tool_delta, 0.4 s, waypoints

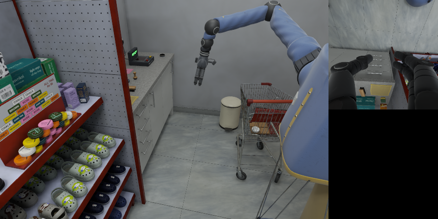R 202 660 1413, -17 99 4, -24 -1 -97, 55, tips 0 -40 176, 15 38 178, -15 38 178. Base. Camera 1803, -3 53 85, 100 5 0

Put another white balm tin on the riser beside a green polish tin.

R500499500500500500501t500500500i500500500m500500500 B426439401
